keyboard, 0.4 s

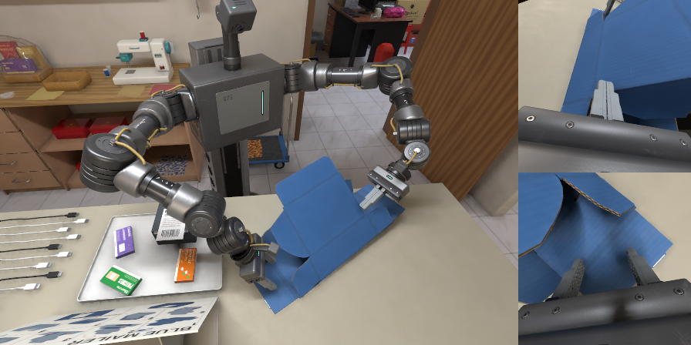R 29 686 329, 52 85 -1, -2 0 -100, 66. L 317 599 497, -69 57 -44, -53 0 85, 0. Base. Camera 1544, -1 68 73, 100 1 0

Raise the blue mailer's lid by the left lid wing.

L> d26 r27 s43 q4 z5
